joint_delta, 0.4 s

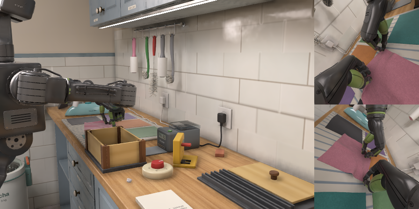R joints 81 9 -92 77 -113 48 -156, 542 109 27, 3 3 -100, 64 77 4, 0, tips 14 43 122, 17 52 124, 7 45 63, -10 43 56, -22 42 51. L joints 71 49 -74 81 92 -53 -25, 579 221 30, 3 -2 -100, -64 77 -4, 4, tips 16 -37 124, 21 -57 125, 4 -56 125, -13 -57 122, -27 -59 109. Torso joints 438. Base. Camera -303 -1184 406, 65 74 -17, 75 -66 -1

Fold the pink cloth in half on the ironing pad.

R499499499497500500498500t504514494i502486493m500500500r500499500l501499501 L504469514418525482438502t498500501i500500500m500498501l500500500 B500500500
